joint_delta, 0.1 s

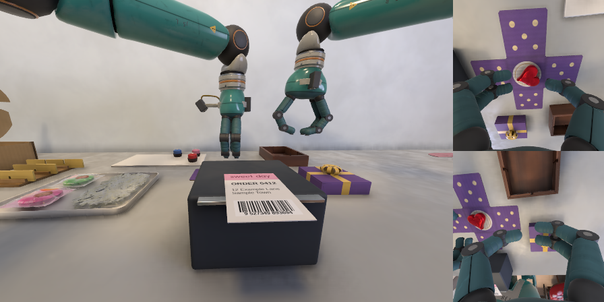R joints 117 85 -76 107 -77 87 -28, 510 -267 97, 1 5 -100, -22 -97 -5, 18, tips 0 -18 130, 12 17 130, -12 17 130. L joints 128 23 -82 69 -82 85 56, 530 -105 51, 1 -1 -100, 95 -30 1, 48, tips 0 33 130, 12 -32 131, -12 -32 131. Torso joints 323. Base. Camera 179 -19 137, 96 -19 -21, -20 -98 0

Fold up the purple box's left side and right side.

R496485499500493494508501t500500500i500500500m500500500 L496540511540504507326501t500500501i500500500m500500500 B500500500
